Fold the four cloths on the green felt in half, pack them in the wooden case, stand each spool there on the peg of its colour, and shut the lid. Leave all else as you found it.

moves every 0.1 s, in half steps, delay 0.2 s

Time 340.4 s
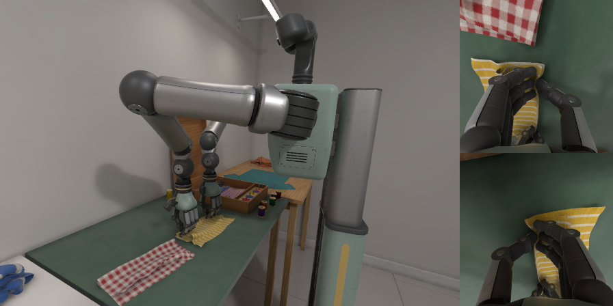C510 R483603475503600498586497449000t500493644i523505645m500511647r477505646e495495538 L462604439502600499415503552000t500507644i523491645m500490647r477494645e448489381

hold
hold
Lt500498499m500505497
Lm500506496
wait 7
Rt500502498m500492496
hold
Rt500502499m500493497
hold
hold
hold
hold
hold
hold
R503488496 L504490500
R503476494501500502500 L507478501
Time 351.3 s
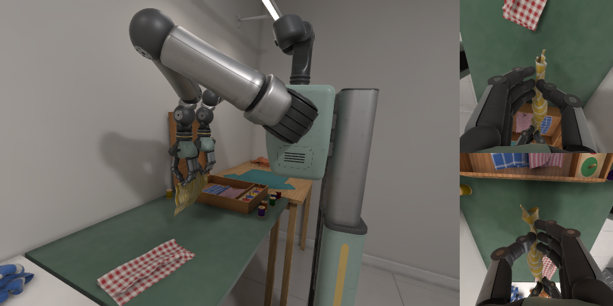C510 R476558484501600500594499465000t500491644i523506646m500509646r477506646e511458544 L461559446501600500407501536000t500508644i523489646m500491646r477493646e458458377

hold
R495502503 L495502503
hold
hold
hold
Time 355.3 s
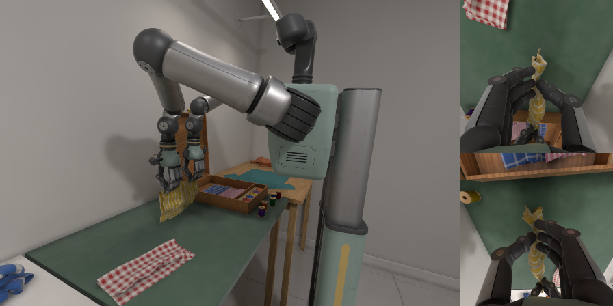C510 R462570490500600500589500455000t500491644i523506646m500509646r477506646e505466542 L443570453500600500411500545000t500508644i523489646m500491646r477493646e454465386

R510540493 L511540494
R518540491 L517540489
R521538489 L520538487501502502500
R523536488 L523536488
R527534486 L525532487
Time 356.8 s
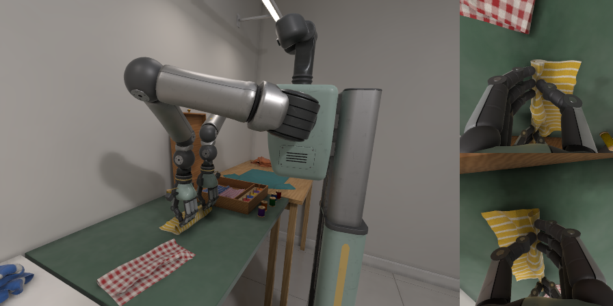C510 R480596480500600500589500454000t500491644i523506646m500509646r477506646e497483539 L461597443500600500412500547000t500508644i523489646m500491646r477493646e450481385

R527516484 L528514485
R521512489 L521510489
R514508493 L513508491
R509502495 L509502495
hold
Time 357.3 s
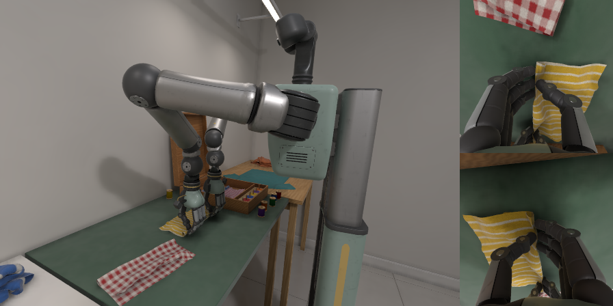C510 R487601476500600500589500454000t500491644i523506646m500509646r477506646e495487536 L468602439500600500412500547000t500508644i523489646m500491646r477493646e449484384

L502498499
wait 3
Rt500495501i500506500m500504501r500506501 Lt500508501i500498500m500495501r500494500
R498498501t500490501i500509500m500508501r500510501 L500498500t500513501i500494500m500490501r500490500
Rt500485500i500512500m500513501r500512500 L498498501t500517501i500491500m500485501r500488500
R498496501t500487500i500512500m500512500r500512500 L498496501i500489500m500487500r500488500
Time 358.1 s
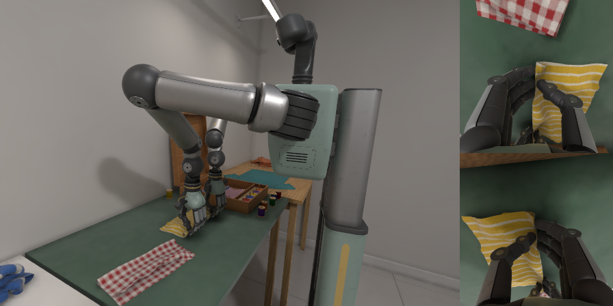C510 R487601475500600500589500454003t500489645i523508646m500510646r477508647e494487535 L469602439500600500412500547003t500511644i523488646m500490646r477490646e449485384

R497494504499500498500t500489500i500512500m500511500r500512500 L497494504499500498500t500511500i500488500m500489500r500488500
R496492505t500490500i500512500m500510500r500512500 L497492504t500510500i500488500m500490500r500488500
R495490503499500498500t500489500i500512500m500511500r500512500 L496488505499500498500t500511500i500488500m500490500r500488500
R495488503499500498500t500489500i500511500m500510500r500511500 L495488503499500498500t500509500i500491500m500492500r500491500
R495490503499500498500r500507500 L495490503499500498500
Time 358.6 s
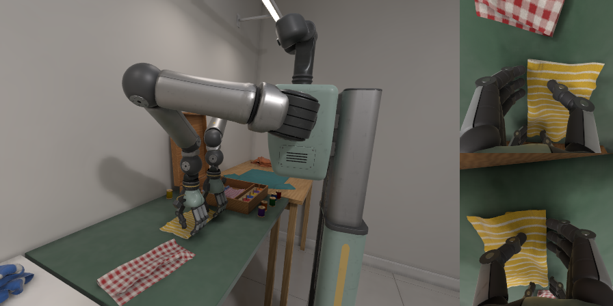C510 R486600476501600500589499454037t500472645i523526646m500527647r477526647e495487536 L467601439501600499412501547040t500529645i523472646m500472647r477472646e449484384

R495492503499500498500 L496492505499500498500
R497496504t500498500 L497496504
R497498504 L497498504
R496498502 L496500502
R495498503 L496500502
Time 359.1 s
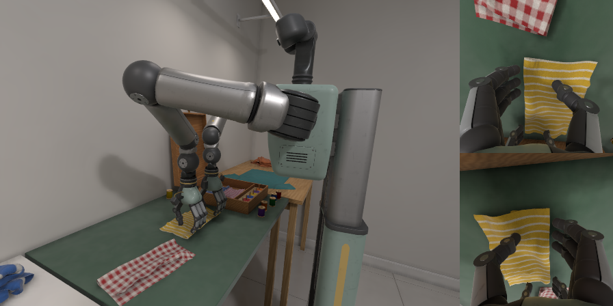C510 R485598477503600499589497454053t500464645i523535646m500535647r477535647e496485537 L466599440502600499412503547053t500536645i523465646m500466646r477466646e449483384

L496498502
R499500503 L497498504
R498500501
R500498500
hold
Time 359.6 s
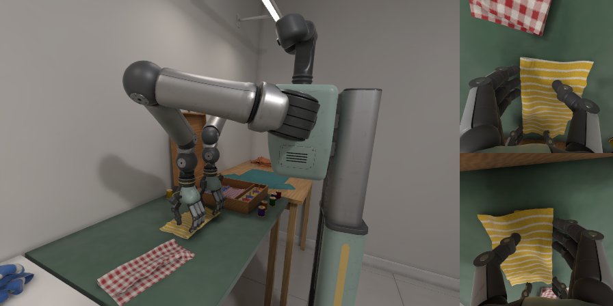C510 R483598478503600499589497454053t500464645i523535646m500535647r477535647e496485538 L464599441502600499412503547053t500536645i523465646m500465646r477465646e449483384

hold
R507500496t500502500i500498500m500498500r500498500 L507498496t500498500i500502500m500502500r500501500
R511502494t500501500i500500501m500499500r500499500 L510500493t500499500i500500501m500501500r500500501
R512504492t500508499i500496500m500496500r500496500 L513502491t500492499i500504500m500504500r500504500
R512506492t500501500i500499500m500499500r500499500 L513506491t500499500i500501500m500501500r500501500e500500500
R511508494t500503500i500498500m500498500r500498500 L511508494t500498500i500502500m500501500r500501500
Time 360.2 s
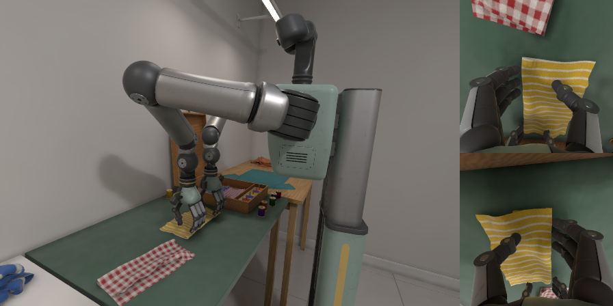C510 R484598477503600499589497454052t500464645i523534647m500534647r477534647e496485538 L465599440502600499412503547052t500536645i523466647m500466646r477466646e449483384

R508510498t500499500i500498500 L505510497t500490498i500507499m500506499r500506499
R504512498t500500501 L504512498t500500501i500502500m500501500r500501500
R502514499t500499500m500499500 L504512498r500501500
R502512499t500501500 L502510499t500504501
R503508501t500501500 L503508501
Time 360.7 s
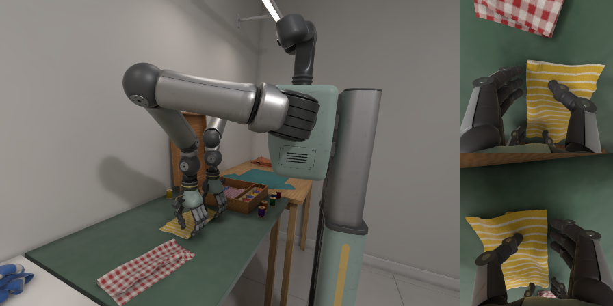C510 R486601476503600499589497454047t500467645i523531647m500532647r477532647e495488537 L467602439502600499412503547040t500529644i523471646m500471646r477470646e449484384

Li500499500
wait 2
Rt500499500
hold
R502500499t500502500i500498500m500498500r500498500 Lt500498500i500502500m500502500r500501500
Rt500505500i500495500m500495500r500495500 L502500499t500495500i500505500m500505500r500504500
Ri500495500m500495500r500495500
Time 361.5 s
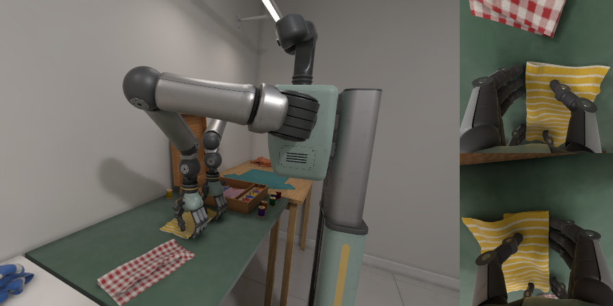C510 R486603476503600499589497454046t500467645i523531647m500531647r477532647e495489536 L467604439502600499412503547045t500532645i523469647m500469646r477470646e449486385

Rt500505500i500495500m500495500r500495500 Lt500495500i500505500m500505500r500504500
Rt500505500i500495500m500495500r500495500 Lt500495500i500505500m500505500r500504500
Rt500505500i500495500m500495500r500495500 Lt500495500i500505500m500505500r500504500
Rt500505500i500495500m500495500r500495500 Lt500495500i500505500m500505500r500504500
Rt500505500i500495500m500495500r500495500 Lt500495500i500505500m500505500r500504500
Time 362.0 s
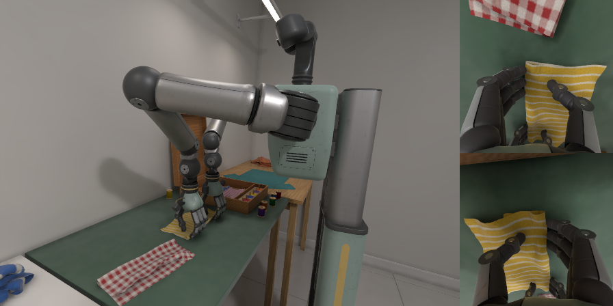C510 R486603476502600499589497454034t500473645i523524647m500524647r477525647e495489536 L467604439502600499412502547033t500527645i523476647m500476646r477475646e449486385

Rt500506500i500495500m500495500r500495500 Lt500495500i500505500m500505500r500504500
Ri500495500m500495500r500495500 Lt500495500i500505500m500505500r500504500
Rt500506500i500495500m500495500r500495500 Lt500495500i500505500m500505500r500504501
Rt500506500i500494500m500495500r500495500 Lt500495500i500505500m500505500r500504501
Rt500506500i500494500m500494500r500495500 Lt500495500i500505500m500505500r500504500
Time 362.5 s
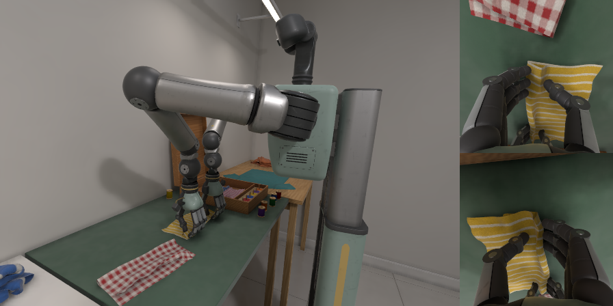C510 R486603476502600499589497454021t500479645i523517647m500518647r477517647e495489536 L467604439502600499412502547020t500521645i523483647m500483646r477481646e449486385

Rt500506500i500495500m500494500r500495500 Lt500494500i500505500m500505500r500506500
Rt500506500r500496500 Lt500494500r500506500
Rt500507497i500496498m500496498r500496498 Lt500495500r500505500
Rt500518491i500489496m500490496r500490496 Lt500488495i500507498m500506498r500506498
Rt500523487i500486494m500486494r500487494 Lt500479489i500512495m500512495r500511495
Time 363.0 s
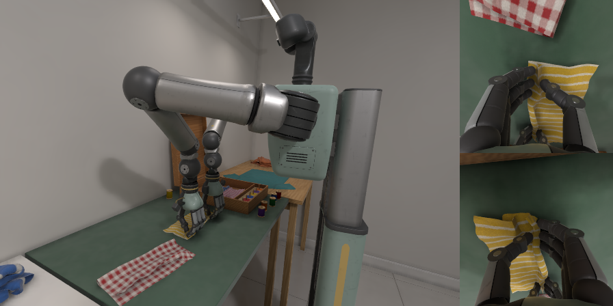C510 R486603476503600499589497454007t500487645i523510647m500511647r477510647e495489536 L467604439502600499412502547006t500514645i523490647m500490647r477488647e449486385

R502500499t500516492i500490497m500490497r500491497 Lt500480489i500512495m500512495r500511495
Rt500511495i500497499m500491497r500497499 Lt500488494i500506498m500509497r500505498
Rt500508496m500491497r500500501 Lt500492496i500500501m500508497r500500501
Rt500505498i500502501m500492498r500501501 L504498498t500494498i500498501m500507498r500498501
Rt500503499i500503501m500494498r500502501 Lt500497499i500497501m500506499r500498501
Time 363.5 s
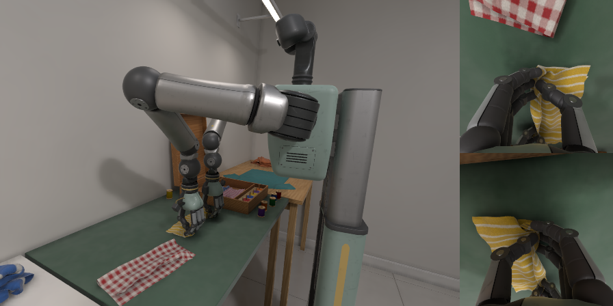C510 R486603476503600499589497454000t500494642i523500643m500511647r477502643e495490536 L467604439502600499412503547000t500507643i523500643m500491646r477496644e449486385

R504498498t500501500i500503502r500502501 Lt500498499i500497501m500505499r500497501
Rt500500501i500503502m500496499r500503502 Lt500499500m500504499
Rt500499501i500503501 Lt500500501i500498501r500498501
R503500501t500498501i500502501 Li500498501m500503499r500498501
Lt500501500
R504500498m500497499r500501500 L504498500i500499501
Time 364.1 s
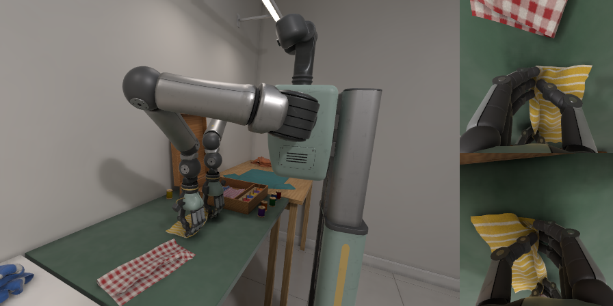C510 R486603476503600499589497454000t500492643i523505646m500510647r477506646e495489536 L467604439502600499412503547000t500509644i523495645m500491647r477492646e449486385

Rt500499501
Rt500499501
Rm500498500 L502500499
hold
L504498498t500500501
L504498498m500501500
R504498498
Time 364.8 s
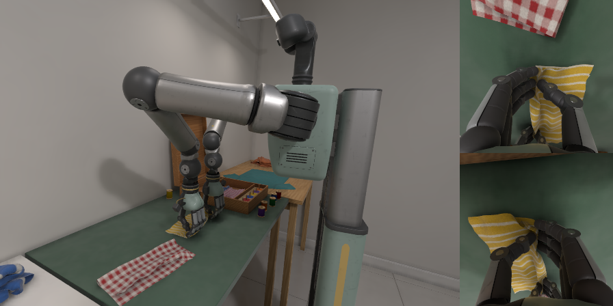C510 R486603476503600499589497454001t500490644i523506646m500509647r477507646e495490536 L468604439502600499412503547000t500510644i523494646m500492647r477492646e449486385

hold
hold
R503500501
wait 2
Lt500496498m500505496
hold
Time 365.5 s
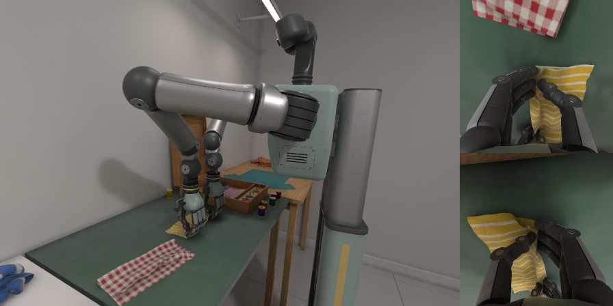C510 R487603475503600499589497454001t500490645i523506646m500508647r477507646e495490536 L468604439502600499412503547000t500510645i523494646m500492646r477492646e449486384

hold
hold
hold
hold
hold
hold
hold
Rt500504499m500494496
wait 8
R500488500 L502488499
R500476500501500502500e502478499 L500476500501498502500
R498464501502500504500 L498464501502498504500
R497456499502498504500 L496458502502498504500
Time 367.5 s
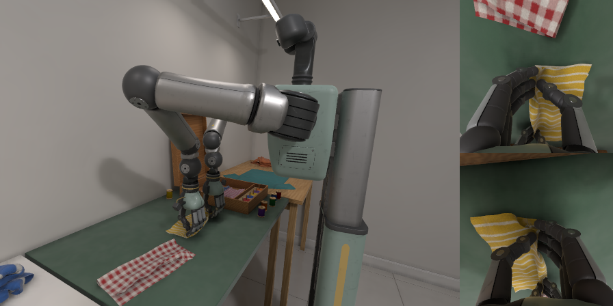C510 R486602476502600499589497454000t500492644i523506646m500509646r477507646e495489536 L468602439502600499412502547000t500509644i523494646m500491646r477491646e449485384

R494452501 L495456503
R494454505 L493454504
R494454505 L491454505
R491454505 L490454507e509466495
R491454505 L492454506
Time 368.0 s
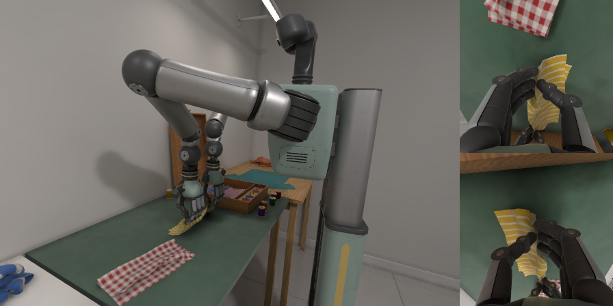C510 R485590476500600500589500455000t500492644i523506646m500509646r477507646e497480537 L466591439500600500411500546000t500509644i523494646m500491646r477491646e450478381

R491452505 L494452505
R495452503e513466504 L495454503
R496452502e515464503 L496452502
R498454501 L498452501
R498452501 L498452501
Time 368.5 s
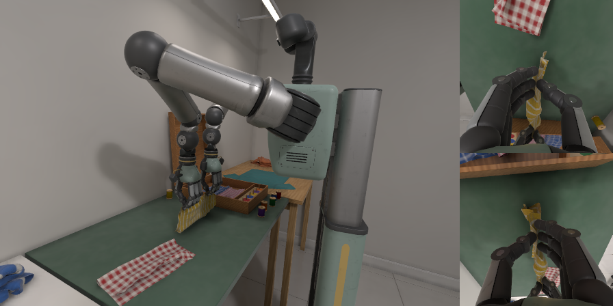C510 R482577478500600500589500455000t500492644i523506646m500509646r477507646e501471539 L464578441500600500411500545000t500509644i523494646m500491646r477491646e453469379

R500452500 L500454500
R500454500 L503454501
R500460500 L502458499
R503466501 L500466500
R502474499 L500474500e509480500
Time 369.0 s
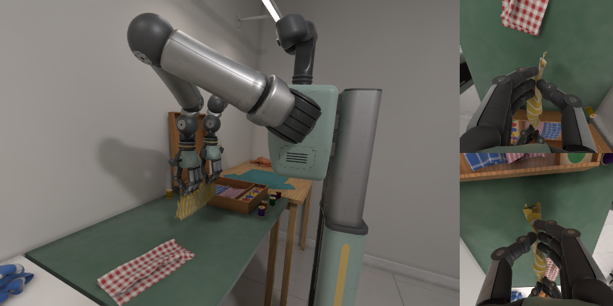C510 R482565478500600500589500454000t500492644i523506646m500509646r477507646e505463541 L463565441500600500411500545000t500509644i523494646m500491646r477491646e456462375

R502482499 L502480499e507484501
R502490499
hold
hold
hold
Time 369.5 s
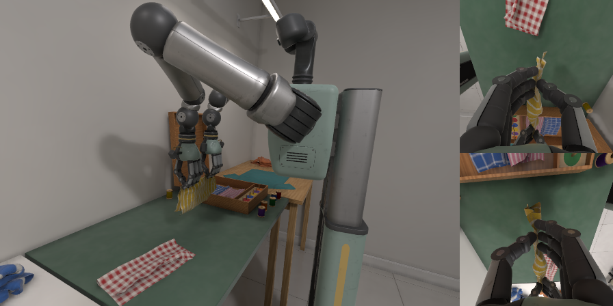C510 R482560478500600500589500454000t500492644i523506646m500509646r477507646e507460541 L463560441501600500411500546000t500509644i523494646m500491646r477491646e458457374

L503498501
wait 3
R501496502 L500498500
R496492509500496500500 L498492505501498502500
R489486517500494500500 L497486513501494502500
R482478525500492500500 L494478519500490500500
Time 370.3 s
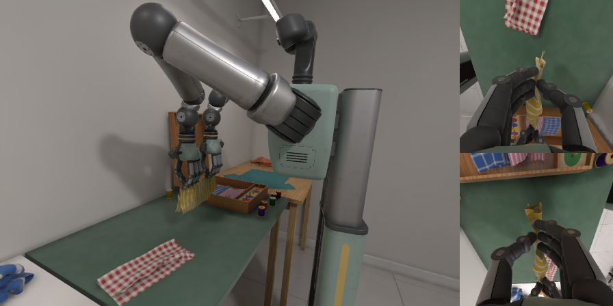C510 R481559478501600500589500455000t500492644i523506646m500509646r477507646e507459541 L463560441500600500411500545000t500509644i523494646m500491646r477491646e458457374

R475474533501488502500 L491474525500488500500
R473478534501486502500 L490478528500488500500
R471484535500488500500e517488511 L489482531500486500500
R472490537500488500500 L489488531500488500500
R469492536501488502500 L488492529500488500500
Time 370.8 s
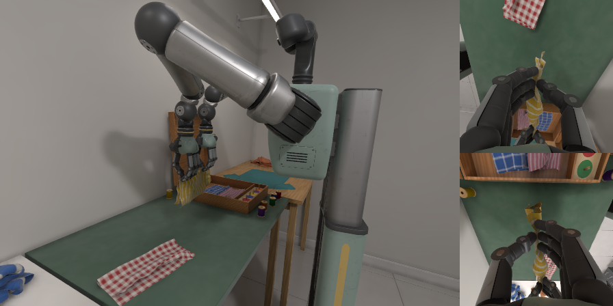C510 R475554486500600500593500464000t500492644i523506646m500509646r477507646e512457545 L460555448500600500407500536000t500509644i523494646m500491646r477491646e459455377

R469494536501488502500 L488496529500488500500
R469496536500488500500 L487496531500488500500
R469496536500488500500 L485496532500488500500
R470496538501488502500 L485496532501488502500
R468496539501488502500 L485496532501488502500
